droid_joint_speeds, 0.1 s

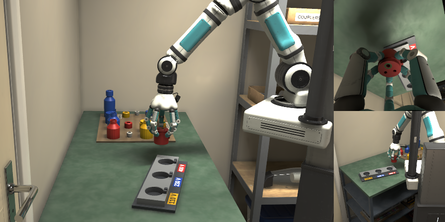R joints -35 24 115 7 38 -98, 450 293 126, 0 9 -100, -61 79 7, 50, tips 0 -33 146, 32 -10 146, 20 27 146, -20 27 146, -31 -10 146. Torso joints 728. Base. Camera -265 1391 581, 51 -81 -27, -84 -55 4

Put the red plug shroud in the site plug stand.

[-0.32, 0.13, 0.05, 0.01, -0.15, -0.05, 0.78, 0.000, 0.000, 0.000, 0.000, 0.000, 0.000, 0.000, 0.000, 0.000, 0.000, 0.000, 0.000, 0.000, 0.000, 0.000, 0.000, 0.000, 0.000, 0.00]
